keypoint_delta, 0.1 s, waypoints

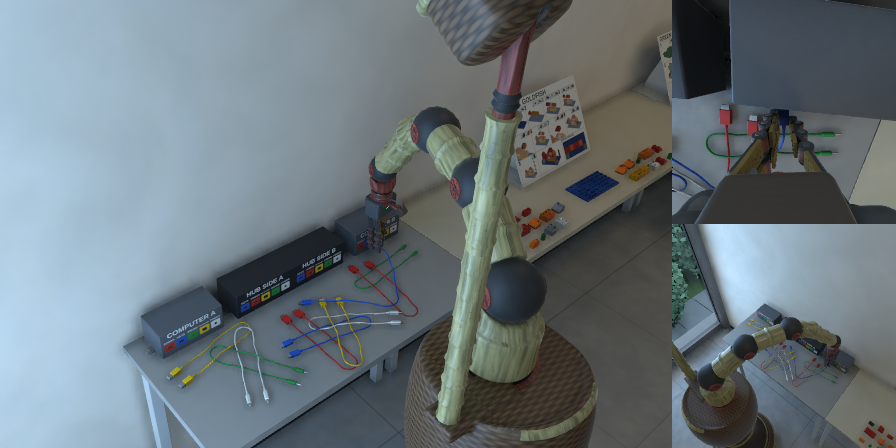R 163 1374 1706, 0 100 1, 65 -1 76, 15. Base. Camera 1423, 2 61 79, 100 -3 0

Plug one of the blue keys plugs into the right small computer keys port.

R499496501504500504497500496 B500500500
